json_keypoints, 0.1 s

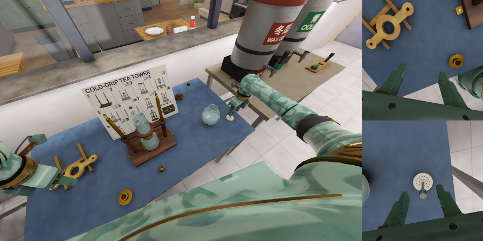R 463 -468 69, 1 1 -100, 21 -98 0, 50. L 318 320 204, 0 1 -100, -46 -89 -1, 60. Base. Camera 136 -23 636, 53 -18 -83, -33 -95 0
{"right": {"points": [462.0, -468.2, 189.4, 455.2, -433.2, 69.5, 470.1, -502.0, 69.2]}, "left": {"points": [317.9, 319.1, 323.7, 300.0, 284.8, 203.3, 336.4, 355.8, 204.1]}, "base": [0.0, 0.0, 0.000]}

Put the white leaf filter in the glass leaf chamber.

{"right": {"points": [462.2, -468.1, 188.9, 459.8, -452.8, 69.0, 466.2, -482.4, 68.9]}, "left": {"points": [317.8, 319.2, 323.6, 300.0, 284.9, 203.2, 336.3, 355.9, 204.1]}}
